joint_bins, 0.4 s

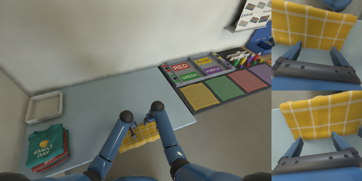R joints -12 10 87 1 -92 -8, 511 -116 52, 9 4 -100, -36 93 1, 93. L joints -26 5 94 -4 -95 44, 448 58 51, 9 4 -100, -33 94 1, 94. Torso joints 737. Base. Head 0 50. Camera 108 0 879, 64 0 -77, 0 -100 0

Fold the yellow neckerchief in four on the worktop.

127 129 121 127 134 130 253 128 129 121 129 134 131 254 128 128 128 128 128 128
